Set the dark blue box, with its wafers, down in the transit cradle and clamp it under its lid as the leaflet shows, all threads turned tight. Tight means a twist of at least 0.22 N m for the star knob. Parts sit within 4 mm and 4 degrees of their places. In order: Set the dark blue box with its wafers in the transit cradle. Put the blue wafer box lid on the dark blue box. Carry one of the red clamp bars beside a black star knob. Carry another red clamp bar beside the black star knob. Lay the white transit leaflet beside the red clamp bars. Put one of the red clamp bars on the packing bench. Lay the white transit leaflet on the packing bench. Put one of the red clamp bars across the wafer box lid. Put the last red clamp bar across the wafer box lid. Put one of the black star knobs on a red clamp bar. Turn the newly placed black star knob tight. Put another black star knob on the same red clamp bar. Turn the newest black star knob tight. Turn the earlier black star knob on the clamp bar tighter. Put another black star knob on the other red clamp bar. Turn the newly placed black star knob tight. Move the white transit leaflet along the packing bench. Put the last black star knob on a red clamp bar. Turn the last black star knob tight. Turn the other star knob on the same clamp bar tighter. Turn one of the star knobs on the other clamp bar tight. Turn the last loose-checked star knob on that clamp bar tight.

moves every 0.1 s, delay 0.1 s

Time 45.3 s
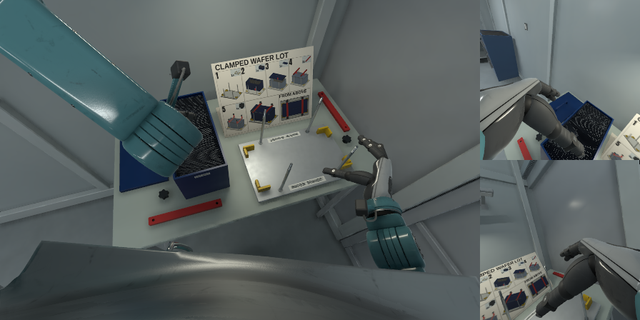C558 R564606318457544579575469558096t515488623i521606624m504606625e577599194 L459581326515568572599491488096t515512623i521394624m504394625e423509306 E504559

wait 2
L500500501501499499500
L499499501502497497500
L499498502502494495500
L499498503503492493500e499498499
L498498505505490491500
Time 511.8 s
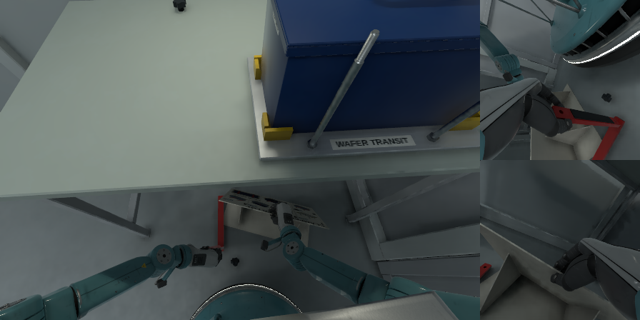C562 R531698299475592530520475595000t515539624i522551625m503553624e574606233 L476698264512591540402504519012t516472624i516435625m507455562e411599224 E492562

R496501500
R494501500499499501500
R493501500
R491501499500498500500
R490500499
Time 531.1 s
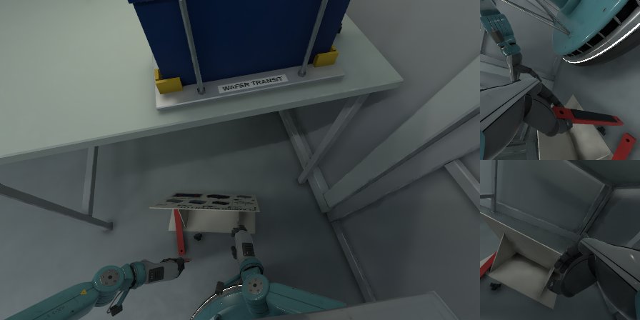C562 R495685270470594517508485598026t516526624i521567625m504567625e568606223 L446690255501592538400501499013t516473624i516436625m507455562e392587208 E492562

L509503518498496499500
L508505518499496499500
L508507515499497499500
L507509513499497500500
L505509511499498500500
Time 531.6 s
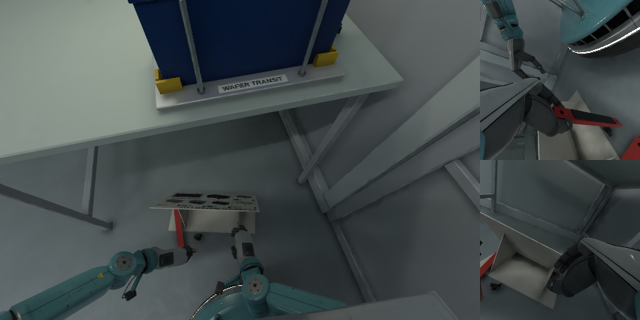C562 R495685270470594517508485598026t516526624i521567625m504567625e568606223 L451693264500593536400503492013t516473624i515436625m507455562e396591215 E492562

L504509509499498500500
L504508508
L504506507500499499500
L502504505500499499500
L502503503500499500500
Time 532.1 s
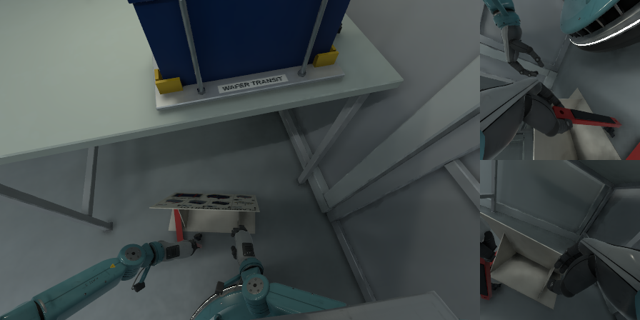C562 R495685270470594517508485598026t516526624i521567625m504567625e568606223 L453697269500594535401504489013t516473624i515436625m507455562e402595218 E492562

L501502502
hold
hold
hold
hold
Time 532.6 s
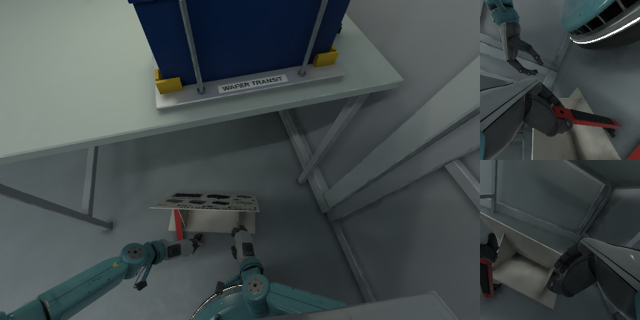C562 R495685270470594517508485598026t516526624i521567625m504567625e568606223 L453698270500594535401504488013t516473624i515436625m507455562e404596218 E492562

hold
L499499500
hold
hold
hold
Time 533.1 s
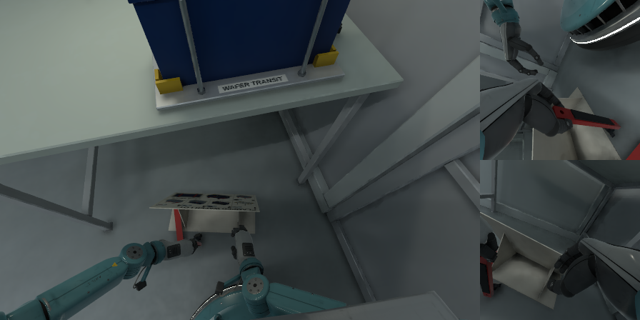C562 R495685270470594517508485598026t516526624i521567625m504567625e568606223 L453698270500594535401504488013t516473624i515436625m507455562e404596218 E492562

L498501501
L498502502500499500500
L499502502
L500502501
L499503500
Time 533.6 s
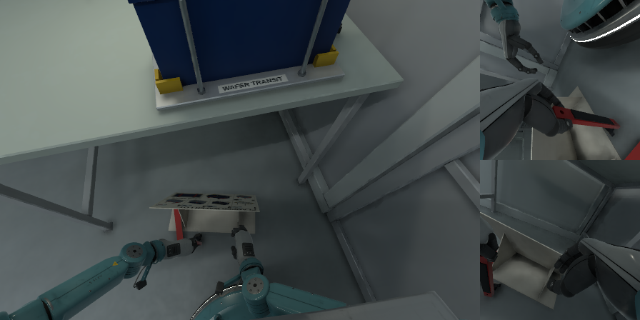C562 R495685270470594517508485598026t516526624i521567625m504567625e568606223 L452699270499594534401504488013t516473624i515436625m507455562e405597218 E492562

hold
L500501500
L501501499
L501501497497500500500
L501501493495500499500
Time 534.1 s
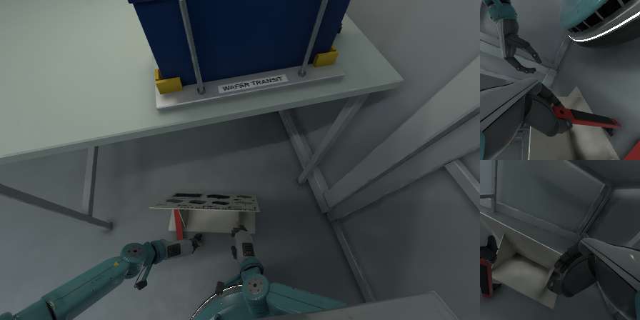C562 R495685270470594517508485598026t516526624i521567625m504567625e568606223 L453700269499594533401504488013t516473624i515436625m507455562e406597219 E492562

L501501488495500499500
L502501483495500499500
L502503480495500500500
L503504479495500499500
L503505477494500499500
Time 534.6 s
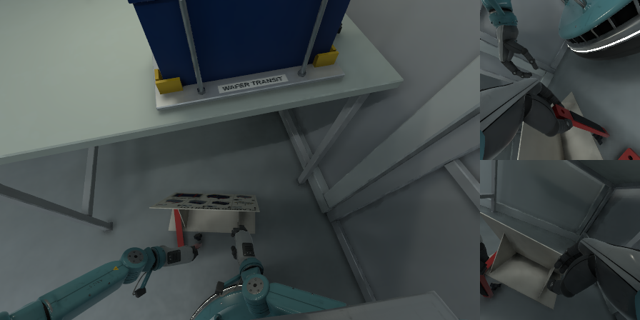C562 R495685270470594517508485598026t516526624i521567625m504567625e568606223 L454701262501597525401504487013t515473624i515436625m507455562e404596218 E492562

L503506478494500499500
L503507479494500499500
L503508478494500499500
L503510479495500499500
L503511479495501499500
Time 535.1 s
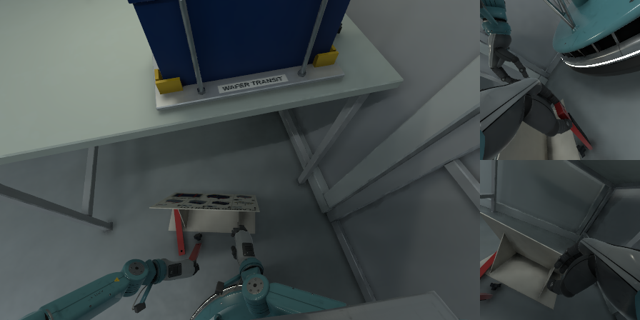C562 R495685270470594517508485598026t516526624i521567625m504567625e568606223 L456706249503599514401505486013t515473624i515435625m507455562e406598215 E492562

L503511481494501500500
L503512481494500500500
L502513481
L502514481
L502513483
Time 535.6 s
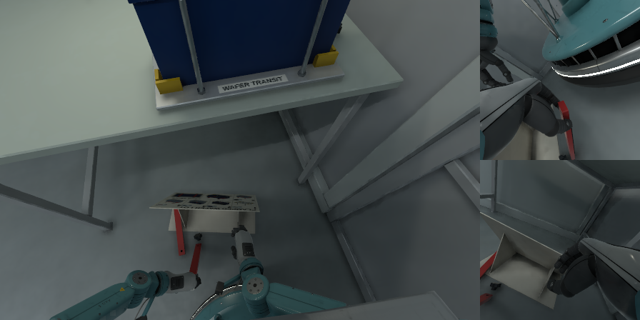C562 R495685270470594517508485598026t516526624i521567625m504567625e568606223 L457712239503600507401504487013t515473624i515435625m507455562e411600213 E492562

L502512486
L502511488
L502509490
L501507492
L501505495
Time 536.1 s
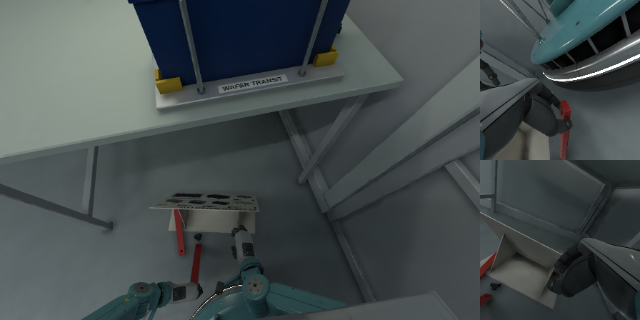C562 R495685270470594517508485598026t516526624i521567625m504567625e568606223 L458718232503600508401504487013t515473624i515435625m507455562e421603210 E492562

L501503497
hold
hold
hold
L499500502
L499500504
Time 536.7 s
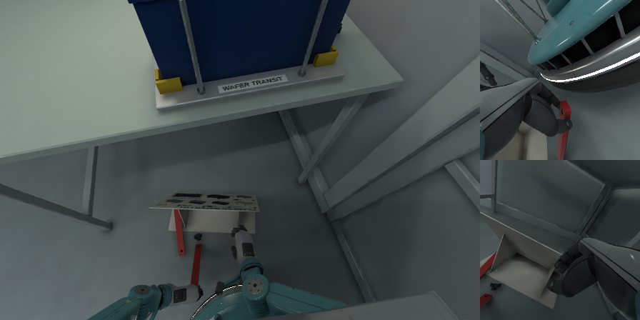C562 R495685270470594517508485598026t516526624i521567625m504567625e568606223 L458719231503600507401504487013t515473624i515435625m507455562e422604210 E492562

L499500505
L499500506
L499500507
L499500507
L500499506
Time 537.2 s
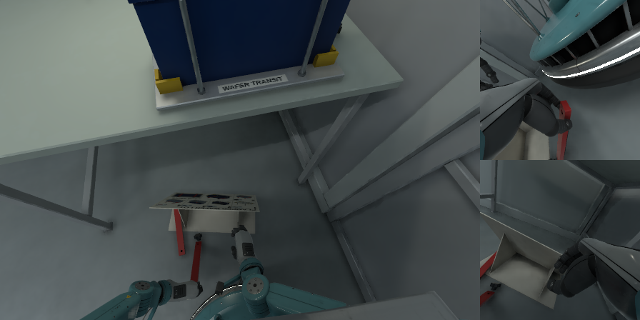C562 R495685270470594517508485598026t516526624i521567625m504567625e568606223 L458719234503600508401504487013t515473624i515435625m507455562e422604212 E492562

L500499506
L499500506
L499500505
L499500505
L499500505
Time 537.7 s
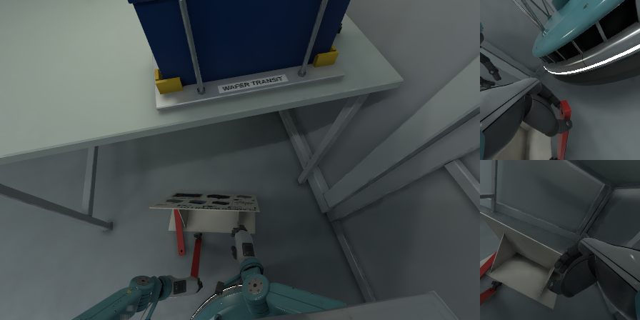C562 R495685270470594517508485598026t516526624i521567625m504567625e568606223 L457718237503600507401504487013t515473624i515435625m507455562e422604214 E492562

L500500505
L499500505
L499500505
L499500504
L500500502
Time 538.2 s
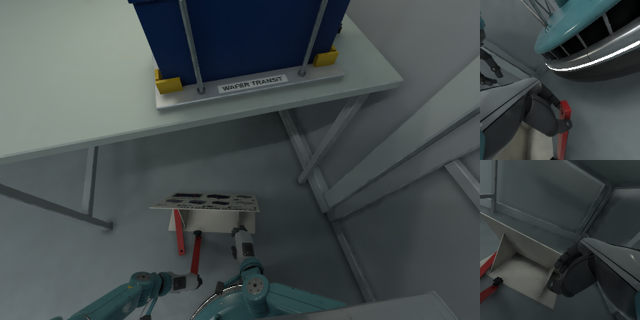C562 R495685270470594517508485598026t516526624i521567625m504567625e568606223 L457718240503600507401504487013t515473624i515435625m507455562e423604216 E492562

hold
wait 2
L499500501t502484496
L499500502
L499500504
L500500504
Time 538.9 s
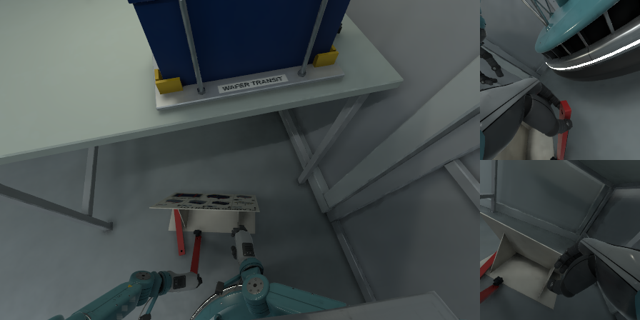C562 R495685270470594517508485598026t516526624i521567625m504567625e568606223 L457718240503600507401504487013t515473624i515436625m507455562e423604217 E492562

L499500504
L499500504
L499500504
L500500503
L500500504
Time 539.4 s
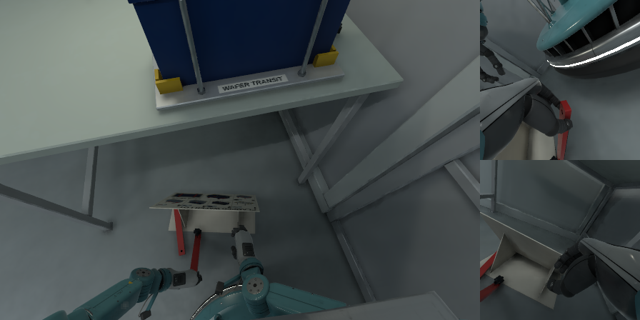C562 R495685270470594517508485598026t516526624i521567625m504567625e568606223 L456718242503600507401504487013t516473624i516436625m507455562e423604218 E492562

L500501505
L499501506
L499500506
L499500507
L499501507
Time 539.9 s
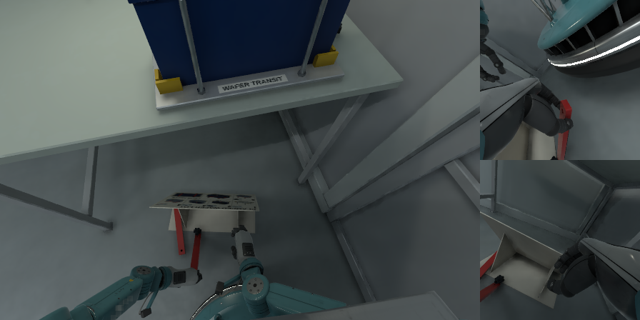C562 R495685270470594517508485598026t516526624i521567625m504567625e568606223 L456718243504600507401504487013t517473624i516436625m507455562e424604219 E492562

L499501507
L499500506
L498500507
L498501507
L499501507
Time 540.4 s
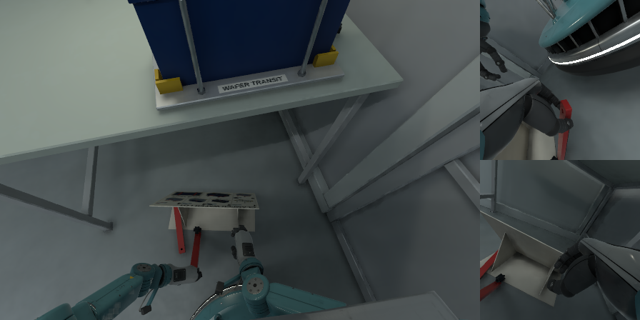C562 R495685270470594517508485598026t516526624i521567625m504567625e568606223 L456718245503600507401504487013t517473624i516436625m507455562e425604221 E492562

L499500506
L499500506
hold
hold
Lt499484496
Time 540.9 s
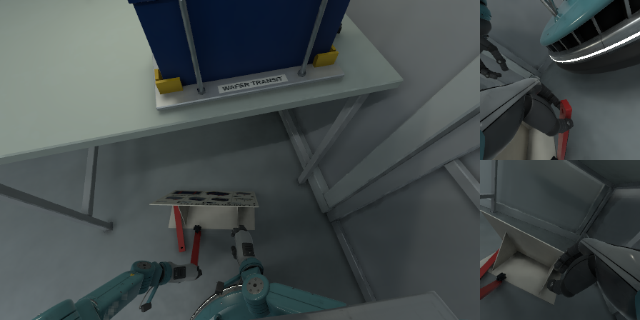C562 R495685270470594517508485598026t516526624i521567625m504567625e568606223 L456718246504600507401504487013t517473624i516436625m507455562e425604222 E492562

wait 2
L499500502501501501500
L499500500
L499498502501501501500
L499495505t499484496i503518494
L499493508502500501500
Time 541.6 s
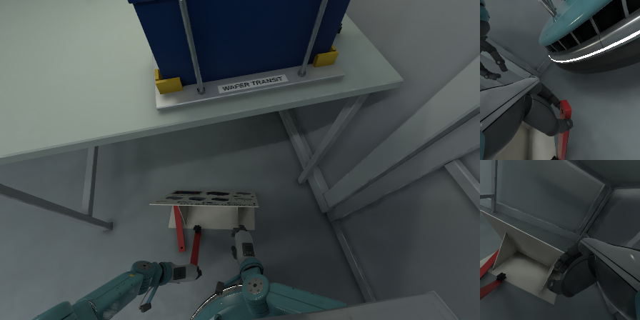C562 R495685270470594517508485598026t516526624i521567625m504567625e568606223 L456718246503600508401503488013t517473624i516436625m507455562e423604221 E492562

L499491510503500500500
L499489512503500500500
L498488514503500500500
L498488515504500500500
L498489516504500500500
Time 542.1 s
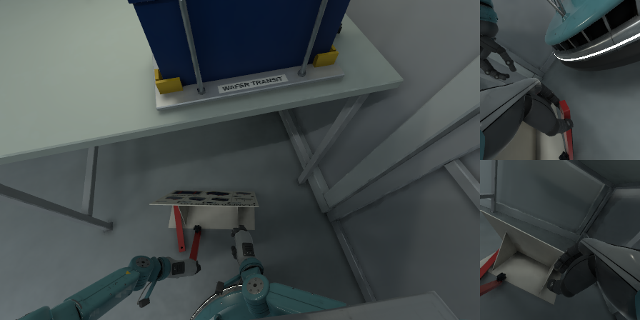C562 R495685270470594517508485598026t516526624i521567625m504567625e568606223 L455713252502599512401503488013t517473625i517436625m507455562e416602220 E492562

L498490516504500501500
L497490517504500501500
L498491517504500500500
L497492517504500500500
L498492517504501501500
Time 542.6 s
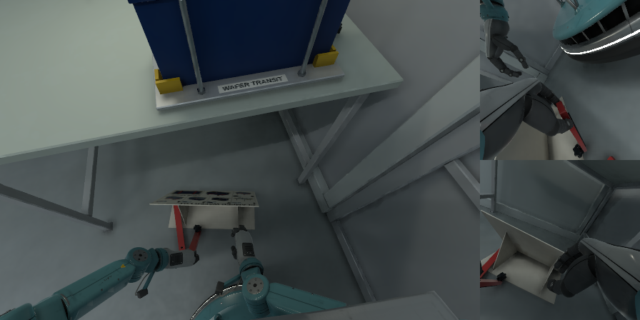C562 R495685270470594517508485598026t516526624i521567625m504567625e568606223 L454707261501598519401503488013t516473625i517436625m507455562e409599222 E492562

L498493517503501501500
L498494516503500500500
L498495513503500500500
L498496511503500500500
L499497509
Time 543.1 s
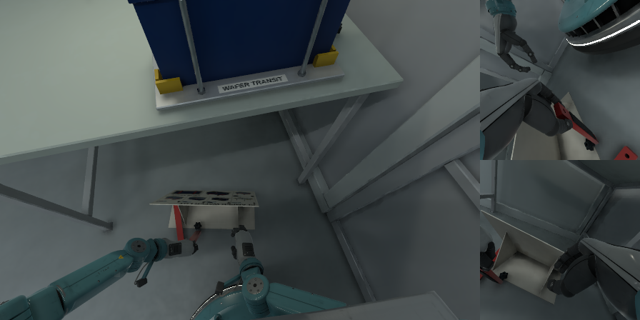C562 R495685270470594517508485598026t516526624i521567625m504567625e568606223 L452704268500597524401503489013t515473625i517436625m507455562e408598224 E492562

L500498505501500500500t501482495i501516494
hold
L500500500
hold
hold
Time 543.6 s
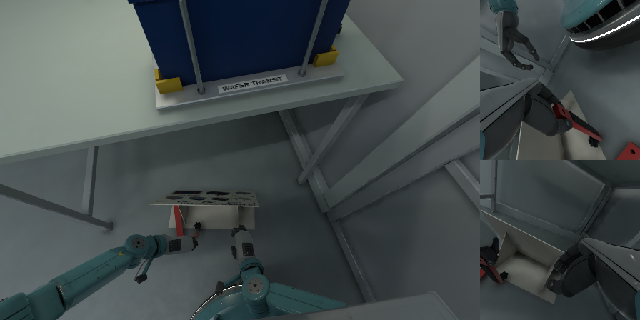C562 R495685270470594517508485598026t516526624i521567625m504567625e568606223 L452703271500597526401503489013t515473625i515436625m507455562e408597225 E492562

L500498501
L500496503
L499495505
L499494505
L499491505
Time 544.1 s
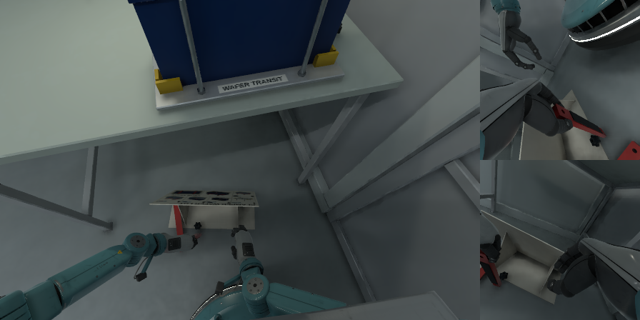C562 R495685270470594517508485598026t516526624i521567625m504567625e568606223 L452702272500597525401503489013t515473625i515436625m507455562e407597225 E492562

L498489504
L498486501
L497484498
L497483497e483489499
L497483496
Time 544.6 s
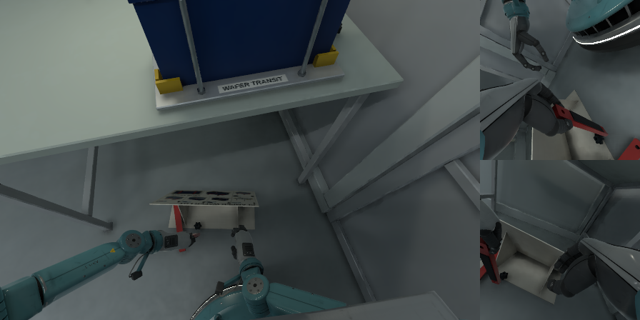C562 R495685270470594517508485598026t516526624i521567625m504567625e568606223 L450694273500597526401502489013t515474625i515436625m507455562e398591227 E492562

L494483493501501500500
L491483489
L488485487502503500500
L486487485503505500500
L485488483503505500500
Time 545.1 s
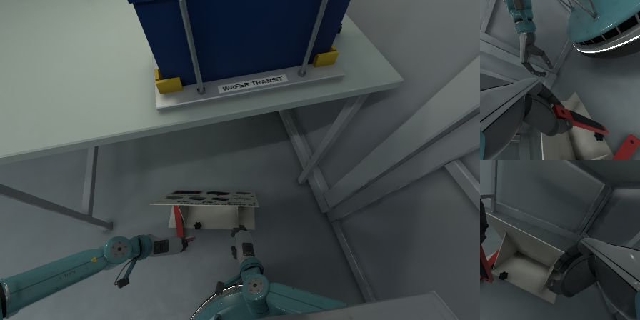C562 R495685270470594517508485598026t516526624i521567625m504567625e568606223 L445686267500596528400502493013t515474625i515436625m507455562e389584223 E492562

L484488483503505500500
L485489483503505500500
L485490484503504500500
L486490485502504500500
L487490486502504500500
